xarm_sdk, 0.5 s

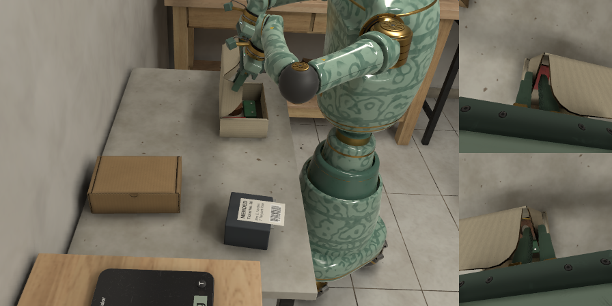R 444 -99 189, 39 9 -91, 3 -100 -9, 11. L 448 108 190, 39 -9 -92, -4 -100 8, 12. Base. Camera 555 1323 911, -6 -78 -63, -100 5 5
right.set_servo_cartesian([443.9, -98.8, 189.3, -174.7, -23.3, -0.6])
right.set_gripper_position(87)
left.set_servo_cartesian([447.9, 107.5, 189.8, 175.1, -23.2, -0.4])
left.set_gripper_position(92)
base.move(0.0, 0.0, 0.0)

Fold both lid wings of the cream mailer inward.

right.set_servo_cartesian([425.1, -87.8, 216.6, -131.1, -29.8, 5.5])
right.set_gripper_position(560)
left.set_servo_cartesian([427.4, 97.8, 213.9, 131.1, -29.5, -6.6])
left.set_gripper_position(555)
base.move(0.0, -0.1, 0.0)
